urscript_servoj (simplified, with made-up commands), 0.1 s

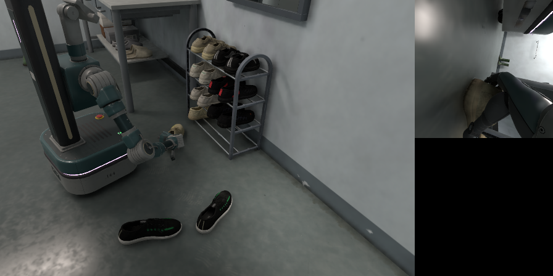R joints 4 38 -30 84 108 -51 -161, 444 -100 34, 68 46 -57, -55 83 1, 96, tips 23 -25 118, 20 104 124, 2 87 126, -14 82 123, -30 78 111. Torso joints 52. Base. Camera -405 -1289 1057, 58 58 -57, 72 -70 2
servoj([0.0628, 0.6593, -0.5298, 1.4661, 1.8802, -0.8909, -2.8183])
rq_move(0)
set_thumb([0.023, -0.025, 0.118])
set_index([0.020, 0.104, 0.124])
set_middle([0.002, 0.087, 0.126])
set_ring([-0.014, 0.082, 0.123])
set_little([-0.030, 0.078, 0.111])
set_torso([0.052])
set_base([0.000, 0.000, 0.0000])

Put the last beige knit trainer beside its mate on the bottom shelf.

servoj([0.0755, 0.6470, -0.5346, 1.4487, 1.8746, -0.8929, -2.8193])
set_middle([0.002, 0.086, 0.125])
set_ring([-0.014, 0.081, 0.123])
set_base([0.000, 0.000, -0.0001])
